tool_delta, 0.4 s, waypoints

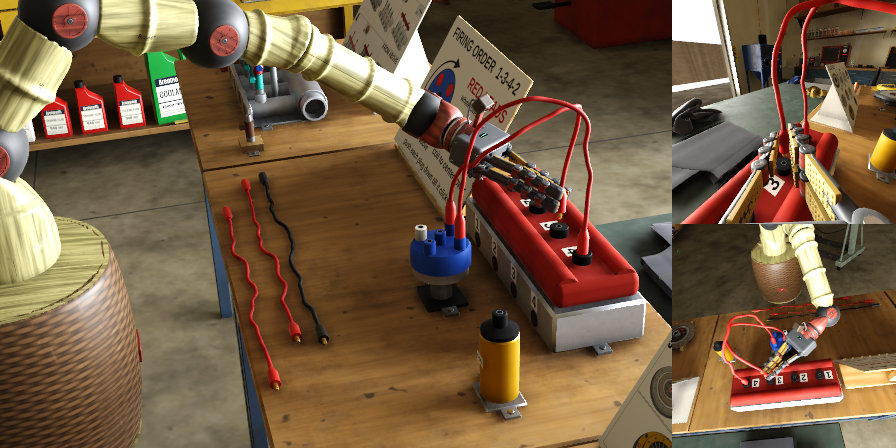R 296 769 1524, 70 26 -66, -68 -3 -73, 15. Camera 951, -3 47 88, 100 6 0

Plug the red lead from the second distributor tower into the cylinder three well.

R492498500500503500485
